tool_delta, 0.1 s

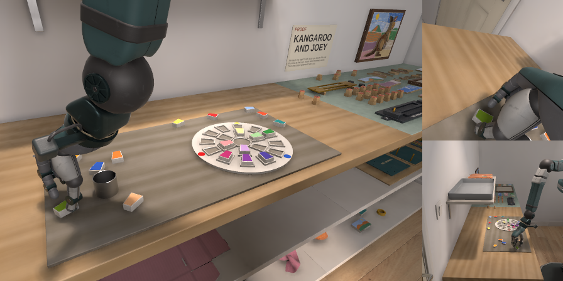R -226 283 313, -10 99 -11, -85 -3 53, 18, tips 16 24 125, 16 70 126, 6 43 73. Base. Camera 318, 2 48 88, 100 -4 0

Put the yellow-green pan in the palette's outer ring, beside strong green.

R498501509500500500492t499506500i499495500m500500500 B500500500
